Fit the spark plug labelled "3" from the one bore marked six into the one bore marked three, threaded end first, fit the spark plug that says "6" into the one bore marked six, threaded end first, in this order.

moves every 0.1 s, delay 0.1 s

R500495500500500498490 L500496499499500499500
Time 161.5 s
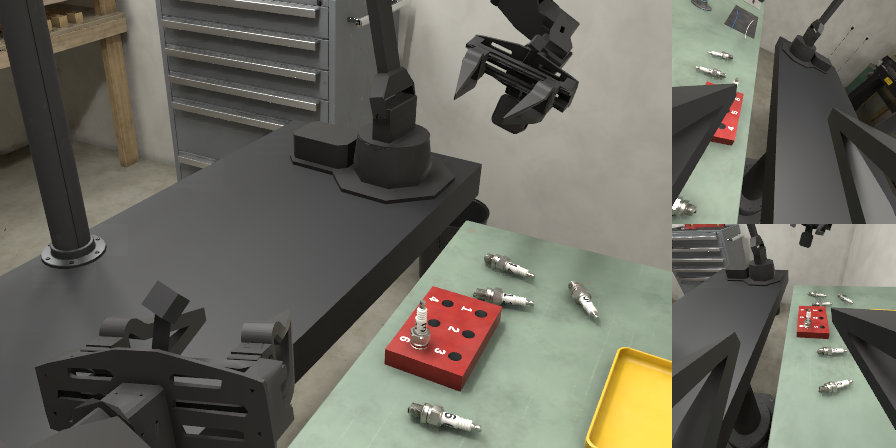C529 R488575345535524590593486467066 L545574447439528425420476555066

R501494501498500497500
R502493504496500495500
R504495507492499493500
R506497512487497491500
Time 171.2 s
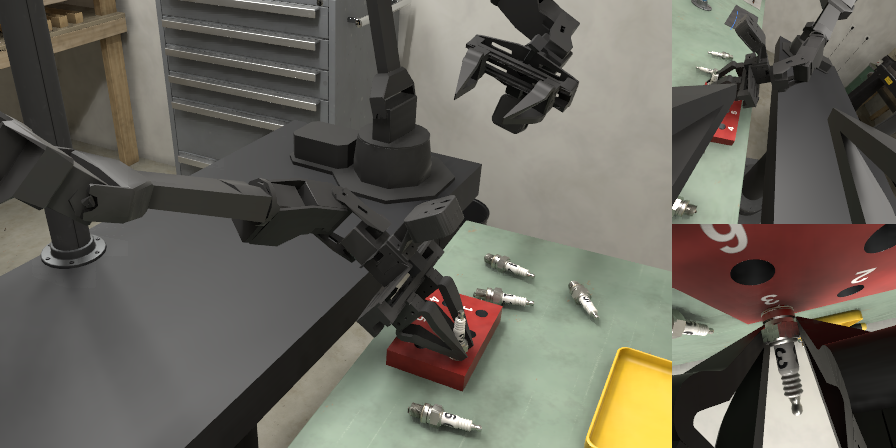C529 R539620396574559466546492588019 L545574447440528425420476555066

hold
hold
hold
R500496503500499499518
hold
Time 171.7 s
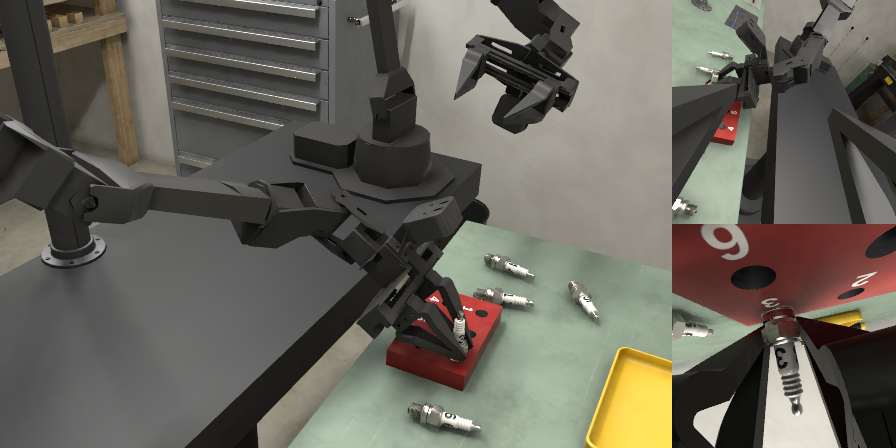C529 R539620396574558466546492588019 L545574447440528425420476555066

hold
hold
R500493502501499499500
R500478503502499497500
R498462505503500495500
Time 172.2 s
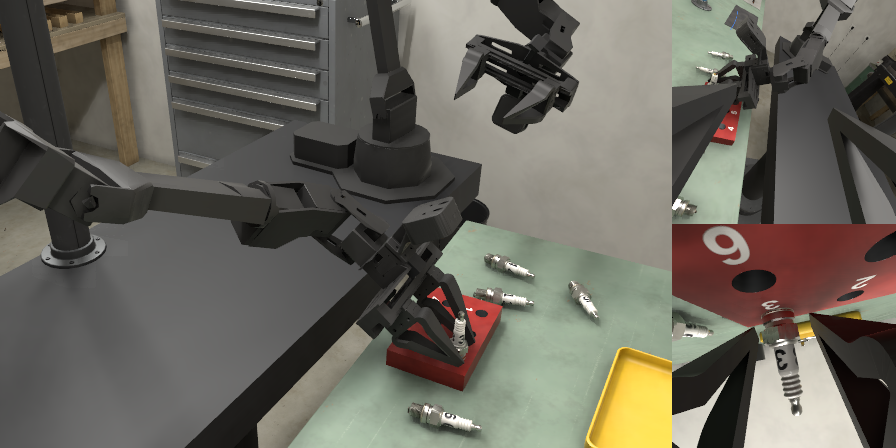C529 R539620397574558466546493589037 L545574447440528425420476555066

R494452507
R489444509504500495500
R486440508505499497500 L500496500
R486440506507499500514
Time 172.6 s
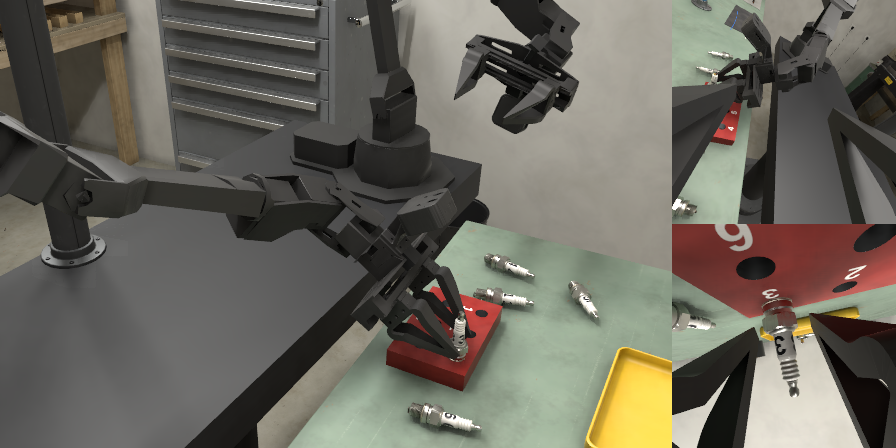C529 R538617397574558466546493588037 L545574447440528425420476555066

R491439499509499504500
R496438492511499508500
R500440486513499511500
R504442481515499512500
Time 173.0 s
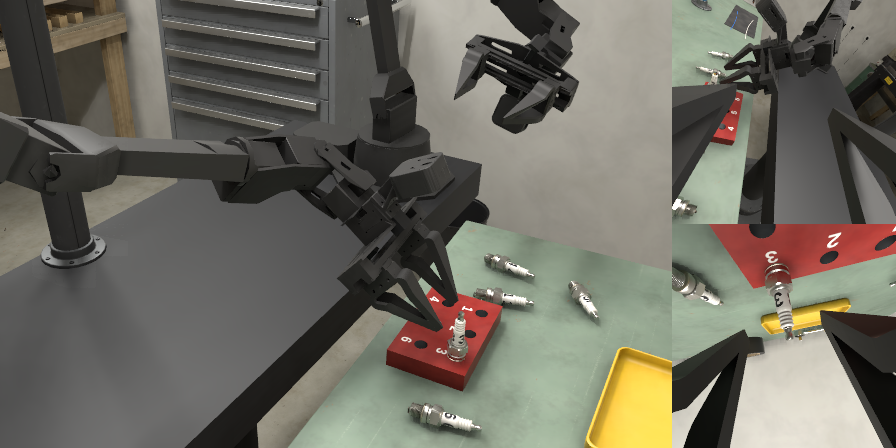C529 R533608398570565470545493589051 L545574447440528425420476555066

R504447479516499513500
R504453478516499513500
R504459477516499513500
R504466476515499513500
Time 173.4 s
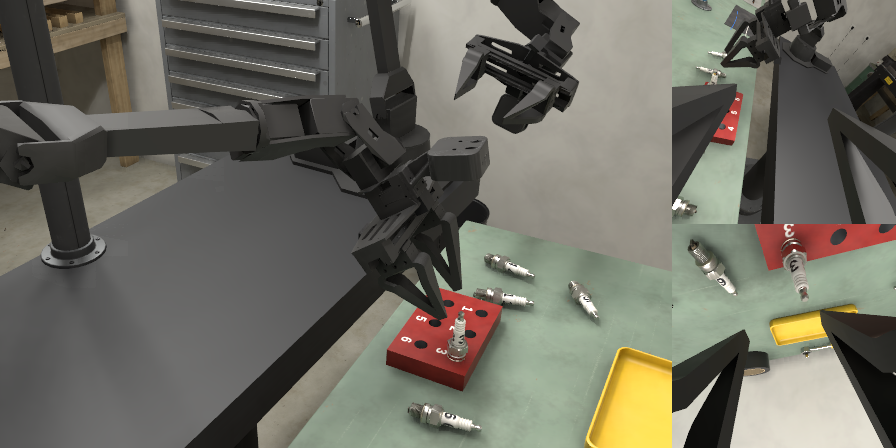C529 R534601392556580479545492589051 L545574447440528425420476555066

R504480476514499515500
R504493475513499517500
R504499476512498518500
R504504477512498518500
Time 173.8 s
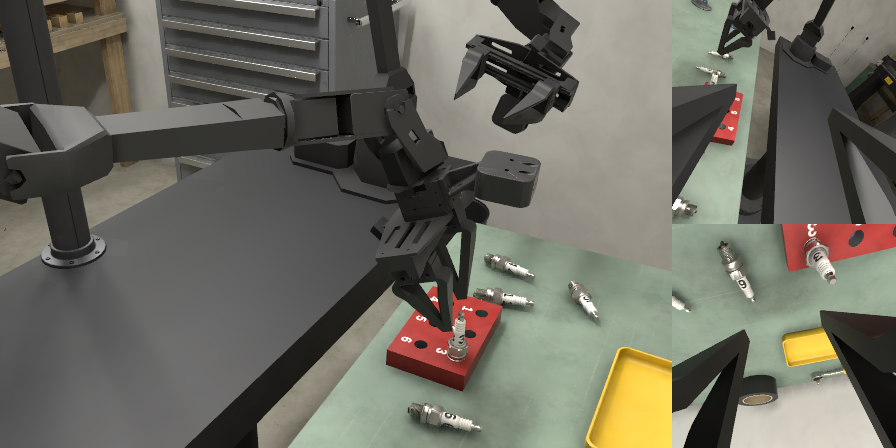C529 R534600385539592490545490589051 L545574447440528425420476555066

R504510479512498518500
R503512481512499518500
R503515484512499517500
R503517487511499516500
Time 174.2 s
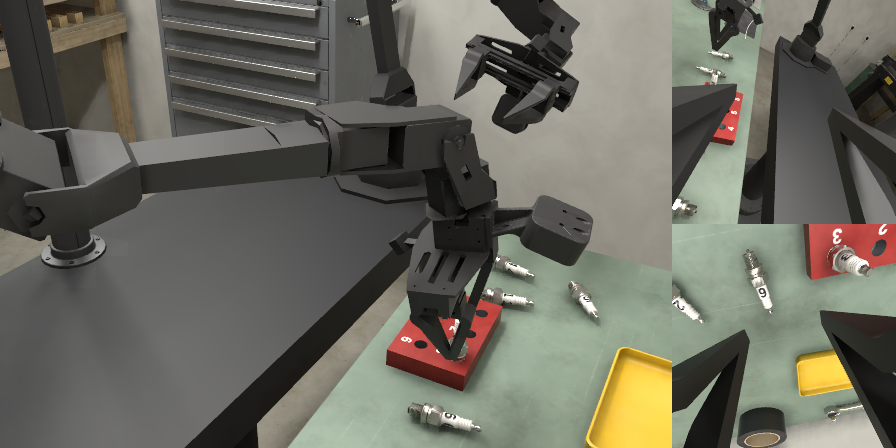C529 R534605378519598503544489589051 L545574447440528425420476555066

R503514490509499513500
R503510493507499510500
R502503497
hold
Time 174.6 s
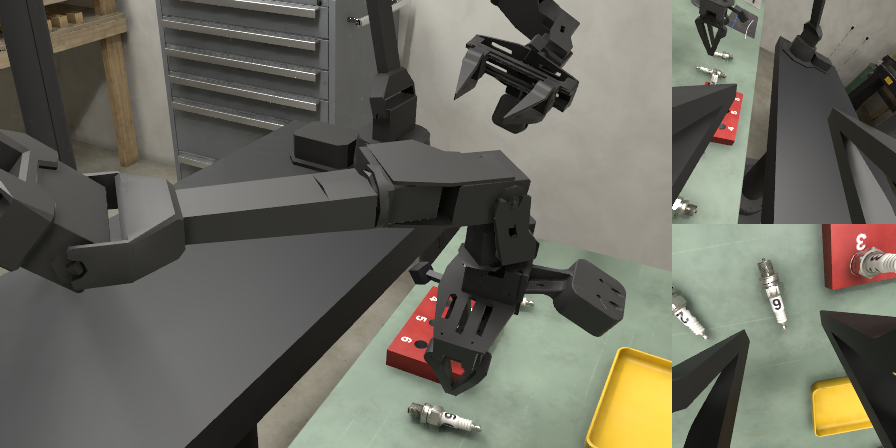C529 R534612374501599512545489589051 L545574447440528425420476555066

hold
hold
R502495501502500500490
R502499501503499503500
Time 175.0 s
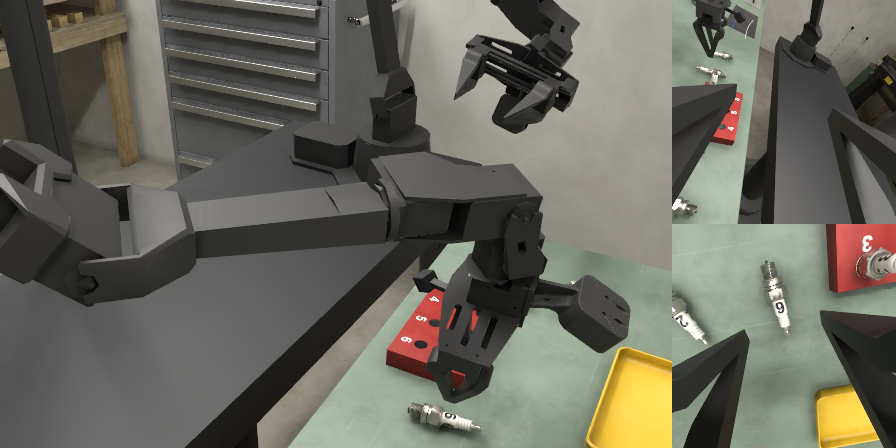C529 R534613374498599514545489588051 L545574447440528425420476555066

R500507502505498508500
R498513503506497512500
R497518504507497515500
R496521505508497516500
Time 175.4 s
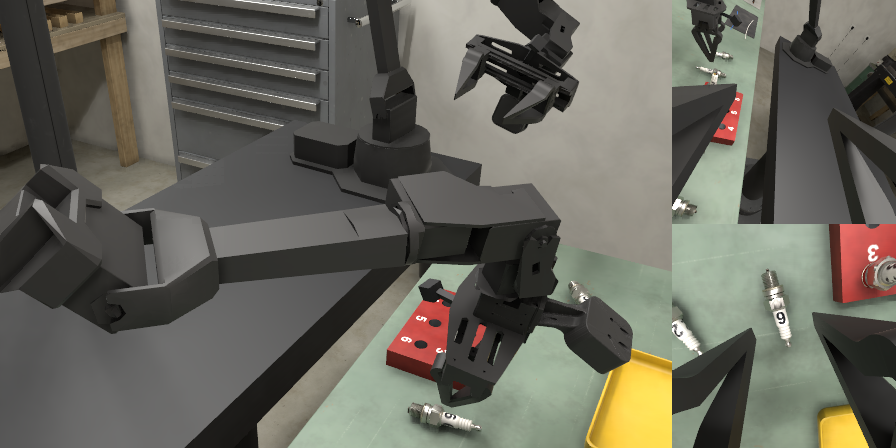C529 R533617375488598518544489589041 L545574447440528425420476555066

R496520504507498514500
R497518504505498510500
R499509504503499504500
R501502504502499499500
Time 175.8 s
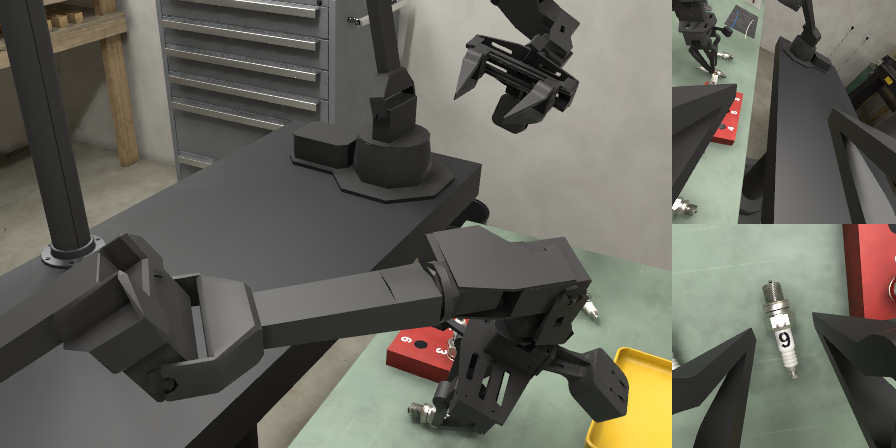C529 R531626376472593523544491589041 L545574447440528425420476555066

R502497504
R502495503501499497460
R502490503501499497460
R502489503501499497470
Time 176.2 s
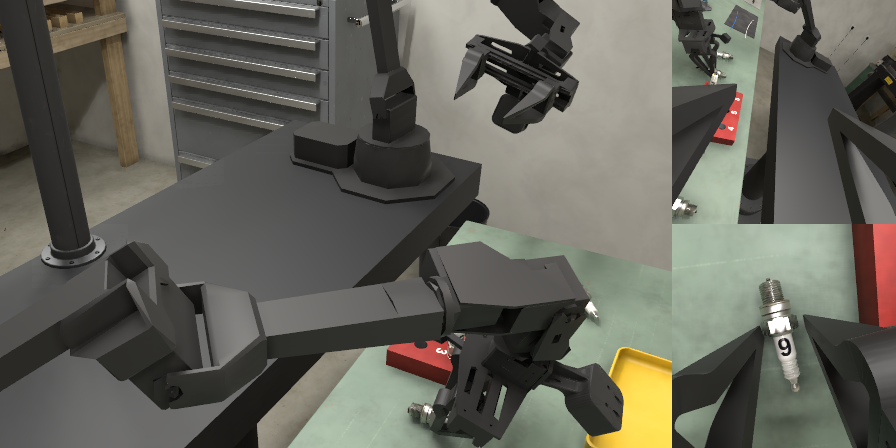C529 R531629376472593523544491589022 L545574447440528425420476555066

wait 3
R504478503501500496500
R506467504502500494500
R507455504501499491500
R507445505501498487500
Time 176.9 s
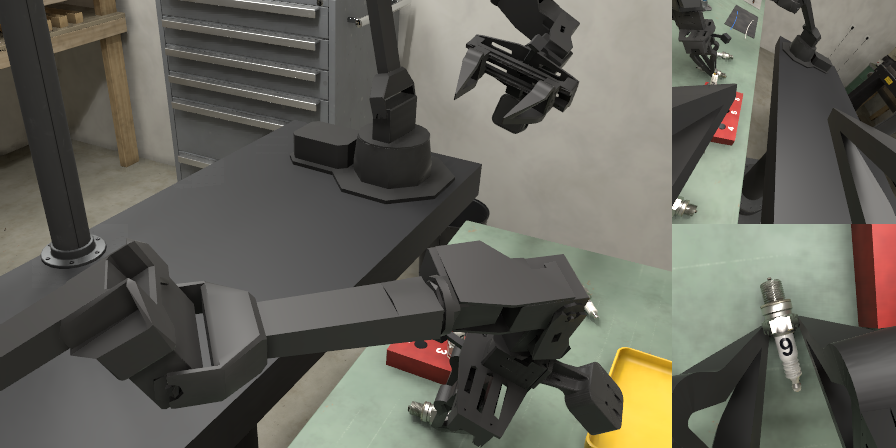C529 R531628376472593523544491590022 L545574447440528425420476555066

R506435506500497481500
R505429509499495475500
R503431511499494472500
R501437514498493470500
